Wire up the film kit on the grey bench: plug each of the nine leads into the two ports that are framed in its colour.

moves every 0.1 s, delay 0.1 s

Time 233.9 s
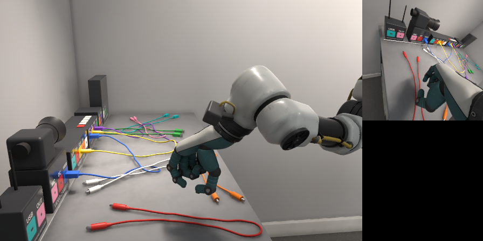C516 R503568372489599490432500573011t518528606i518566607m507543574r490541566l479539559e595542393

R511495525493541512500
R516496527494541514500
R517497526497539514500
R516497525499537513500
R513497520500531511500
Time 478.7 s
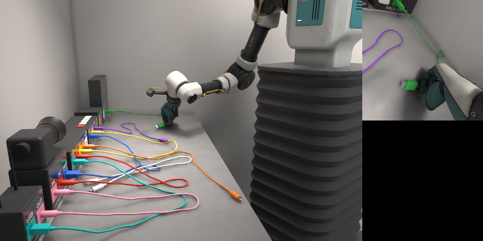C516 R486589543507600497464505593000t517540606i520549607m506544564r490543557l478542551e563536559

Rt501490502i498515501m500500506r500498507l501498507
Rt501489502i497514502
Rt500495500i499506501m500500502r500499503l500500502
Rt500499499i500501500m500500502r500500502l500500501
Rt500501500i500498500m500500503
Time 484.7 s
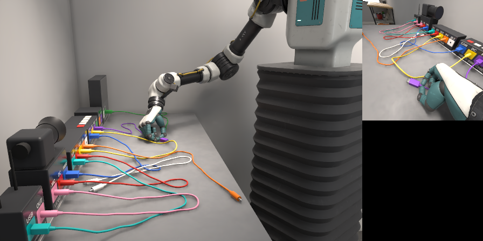C516 R480589497535588469434500425000t518537606i519552608m507544567r490540560l479539554e547526566

R501494499m500500497r500501497l500501498
R500488499
R500482500
R501479499m500501498r499501499l500501499
R501480499
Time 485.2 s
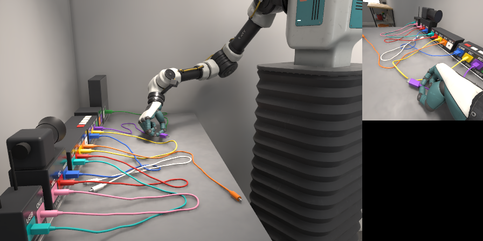C516 R479582497535588469434500425000t518537606i519552608m507544564r490541557l479540552e546522570

R501484499
R501489499r500502499l500501499
R501494499
hold
hold
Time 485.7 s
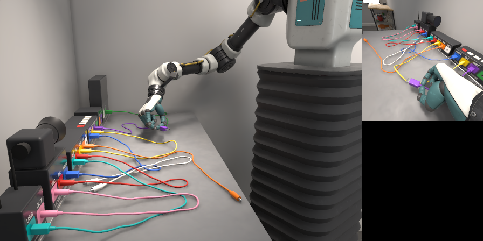C516 R480578497535588469434500425000t518537606i519552608m507545563r490543556l478542551e544519572

hold
R498493502500503500500
R495486505500507500500
R492479509501513500500
R490477511501518500500
R488481512501521501500
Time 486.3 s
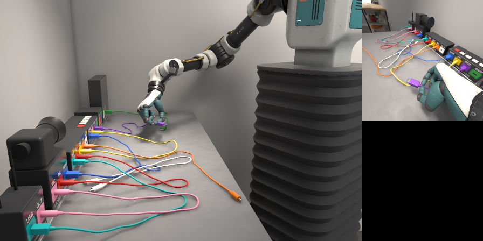C516 R476572500530589465424500435000t518537606i519552608m507545563r490543556l478542551e543509581

R487488513500522501500t501508496i502492495
R487494513500523500500i501493496
R486496513500523500500t501509496i502492495
R485498514500525501500t501510495i502491494
R484498516501528501500t501511494i502489493
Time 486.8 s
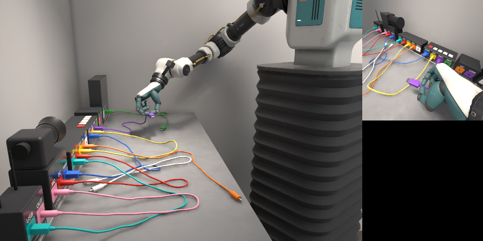C516 R468567507513589456404500471000t518537606i519552608m507545563r490543556l478542551e547505586

R481499519502533500500t502513493i503488492
R478498522502537500500t502514492i503487491
R475498524502541501500
R472498526502544501500
R471498526502545500500
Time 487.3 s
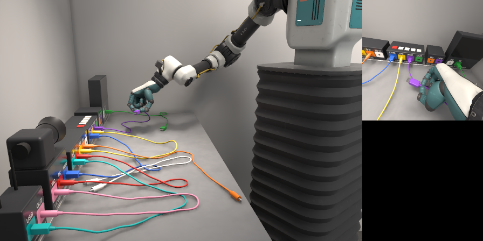C516 R455567519484590460407499536000t518537606i519552608m507545563r490543556l478542551e552520576

R471499526502546499500
R473500524502545499500
R475503522502542499500
R479510519502535499500
R482517515501528499500
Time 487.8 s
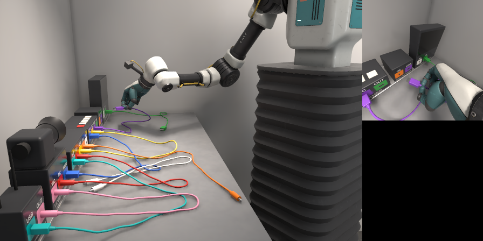C516 R440568534462591485460498592000t518537606i519552608m507545563r490543556l478542551e542533547

R485521510501520499500
R486522507501515500500
R488516503500509500500
R491508501500504500500
R496502500
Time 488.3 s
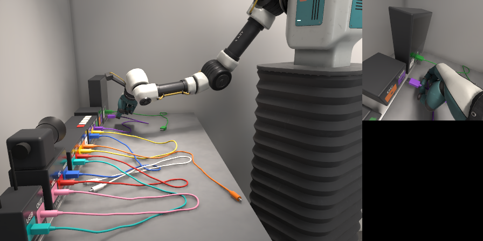C516 R432579539460592497488498599000t517537606i519552608m507545563r490543556l478542551e532531532

Rt501510495i502490494
Rt501506497i501494497
hold
hold
hold
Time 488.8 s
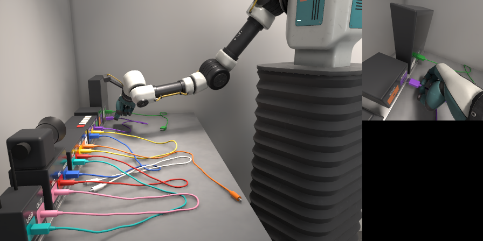C516 R431580539460592498489498599000t517537606i519552608m507545563r490543556l478542551e532531532

hold
R502497500
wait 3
R499498500500500502500
R497498500500500504500
R497498499500500504500
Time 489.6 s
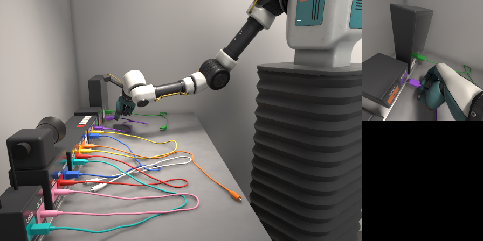C516 R430579539459591498489497599000t517537606i519552608m507545563r490543556l478542551e532531532

R498498499
R498497499
R497498499
R497498499
R498498500
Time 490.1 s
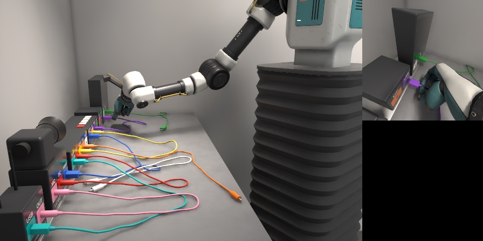C516 R428579539456590498489497599000t517537606i519552608m507545563r490543556l478542551e531531531

Rt501509496i502492495
Rt501510495i502491494
Rt501511494i502489493
Rt502513493i503488492
Rt502514492i503487491
Ri503486491
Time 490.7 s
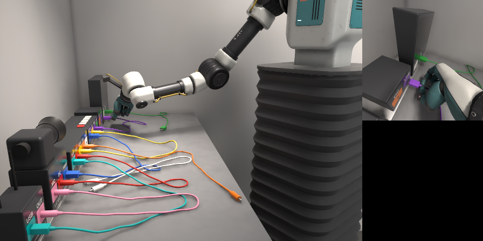C516 R428579539456590498489497599000t517537606i519552608m507545563r490543556l478542551e531530531

R499497499t503518489i504484488l500500501
Rt504527480i506476479m500500501r500500501
R498496498t506531473i508473472
R497496498t506531473i508472472
R496495498t506531473r500500499
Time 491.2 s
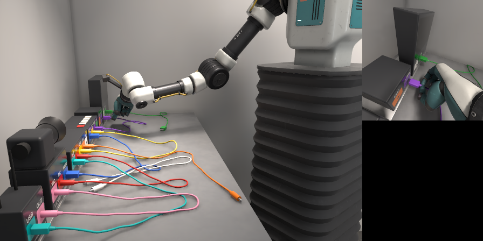C516 R428579539457590498489497599000t517539606i519552608m507545563r490543557l478542551e531530530

Rm500500499
Ri508471471l501500499
hold
hold
R497495498
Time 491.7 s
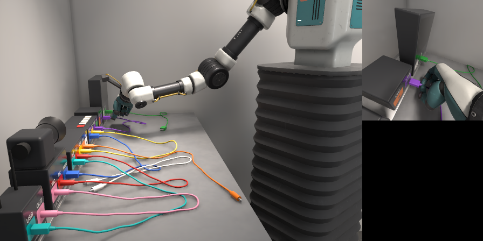C516 R428579538457590498489497599000t517541606i519554608m507545562r490543556l478542551e531530530

R496494497
R494493497
R493494497
R491494496
R490494496
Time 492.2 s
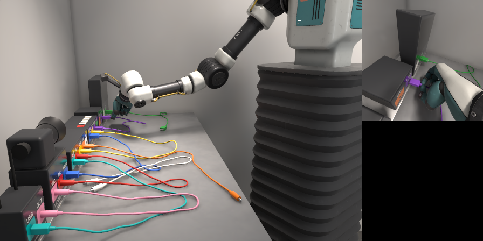C516 R427579538457590498489497599000t516542606i519555608m507545562r490543556l478542551e529529528

R489494496
R491493497500500501500
R491493497
hold
hold
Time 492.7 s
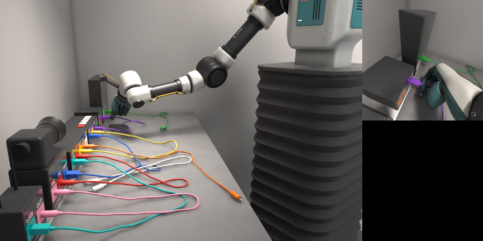C516 R426579537457590498490497599000t515543605i519555608m507545562r490543556l478542551e528529527

R496496498t508527475i508470473l499500500
R500498500500500500500t506520483i506475480m500500503r500499502l500499501
R501499500500500499500t504504496i502492494m500499506r500498507l501499503
R500498499t502491501i499506500m499499510r500498506l501498507
R500495499t502489502i499509500m499499509l500499505
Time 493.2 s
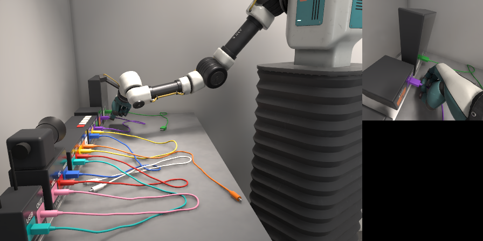C516 R426579537458591498490497599000t516540605i519555607m507544568r490541561l479540554e529529528

R502492499r500500502l500499503
R506487500t500491501i498508501r500500502l500500502
R510482501500499500500t500496500i499504500r500500502
R518478502500497500500r500500502
R528477502500494499500r500500502l500500501
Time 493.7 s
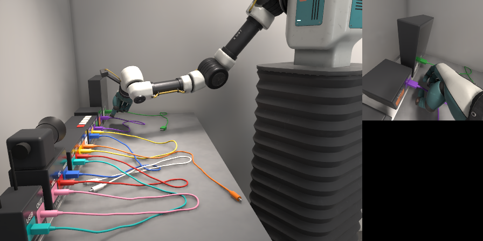C516 R430573538458590497488497599011t518528607i517566608m506543574r490541564l478540558e533531534

R538480501500490499500
R545485501500486499500
R552490501500483499500r500500501l501500501
R557494501500482498500
R557500500500479498500
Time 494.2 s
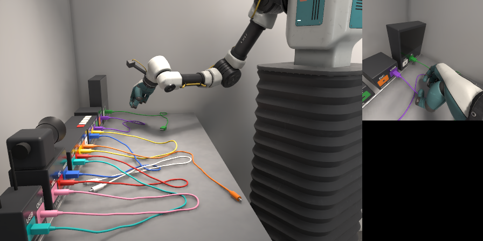C516 R455566538461591487463497593011t518528607i517566608m506543574r490541566l479540559e552530563

R552505498500477498500
R547513496499475497500
R541523494499474497500
R532527494500476497500
R521524496500483498500
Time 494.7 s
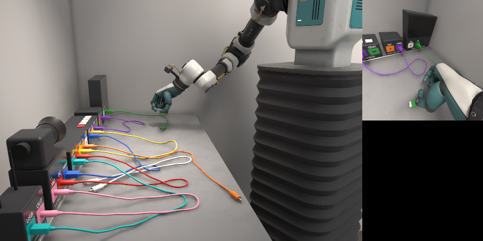C516 R479575536474593473427500568011t518528607i517566608m506543574r490541566l479540560e566512587

R512517497500490499500
R505507498
hold
hold
hold
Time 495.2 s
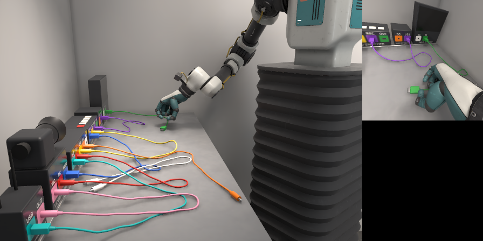C516 R482579536477593470421500561011t518528607i517566608m506543574r490541566l479540560e569513588

hold
R499500498
R498500498
hold
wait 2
R500504501500494500500t500502499i500499499
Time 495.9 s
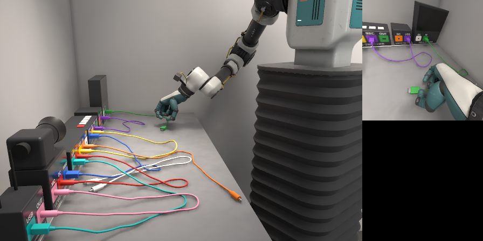C516 R482580536477593470421500561011t518528607i517566608m506543574r490541566l479540560e570513587

R500511503500488500500t500506498i501495498m500500498r500500498l500500499
R501517504500483500500t500503499i500498499m501500500r500500499l500499500
R500519503500481500500t501506498i501494498m500500498r500500498l500500498
R500515501500486500500t500497501i500502501m500500502r500500501l500500501
R500508499500493500500t500501502i500497502
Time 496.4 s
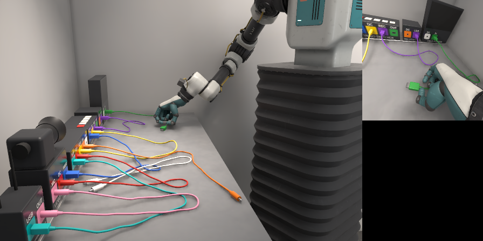C516 R482588537486593466408500539004t518534605i518561606m506543573r490541565l479539558e569509590

R500503498500497500500t499501502i500497502
Ri500496501
Rt500503500i501495500
Rt500503500i501495500
Ri501495500
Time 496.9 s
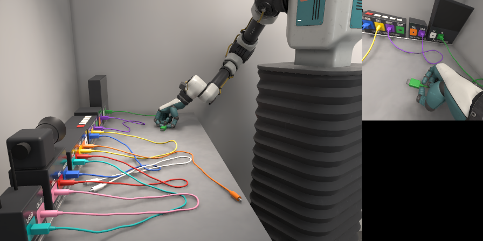C516 R482589537487593465406500535001t518535606i519558608m506543575r490541566l479539560e569510590

Ri500495500
Rt500502500i500497500
Rt500501498i500497498m500500499l500500499
Rt501507496i502492495m500500497r500500498l500500498
Rt501513493i502487492r500500497l501500497
Rt501510495i502490494m500500497
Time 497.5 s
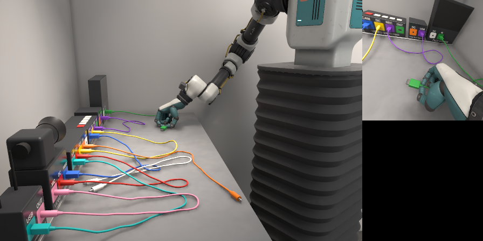C516 R482589537487593465406500535000t518537606i520553607m506543573r490541565l479539559e569510590

Rt500506497i499495497m500500497r500500497l501501497
Ri500494497m500500497r500500497
Rm500500497l500500498
Rm500500497r500500497l500500498
hold
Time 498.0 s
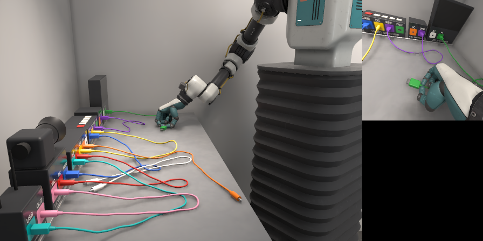C516 R482589537487593465406500535000t518537606i519552607m506543568r490540561l479540555e569510590

R500497499m500500497r500501497l500501498
R500494499501501500500
R499488498500508501500m500500497r499501498l500501498
R497483498500516501500
R494480495500522500500
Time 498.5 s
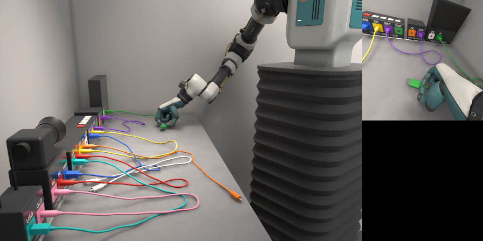C516 R481585537482593467411500546000t518537606i519552608m506543564r490541557l478541552e568509590

R492479491500525500500t501507497m500501499r500501499
R493484492501520500500t501509496i502492496
R496490494501512499500t501510495i502491495
R498495497500506499500t501509496m500501499r500501499
R499497498500502500500t501507497i499494496l500501499
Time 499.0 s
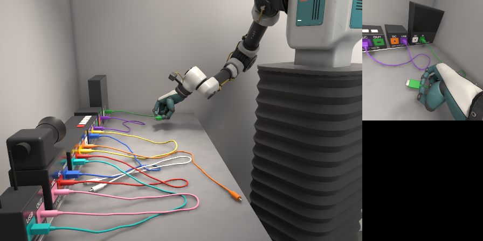C516 R478578535474593473428500570000t517537606i521552608m506544563r490542556l478541551e569520582

R500499499
hold
hold
B501500500
B507504500
